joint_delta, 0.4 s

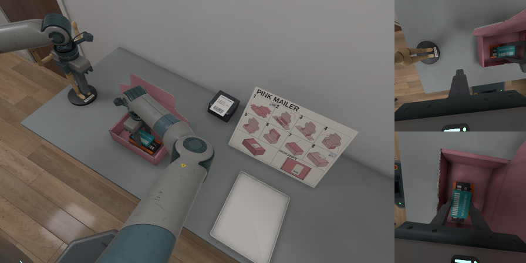R joints 67 0 -95 66 70 -76 -19, 610 89 58, 0 0 -100, 100 -3 0, 54. L joints 61 51 -63 102 73 -97 44, 595 334 221, 0 0 -100, -3 -100 0, 0. Torso joints 826. Base. Camera 239 -290 918, 51 19 -84, 48 -87 10

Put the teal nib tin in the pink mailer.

R493498498491495507496490 L500500500500500500500501
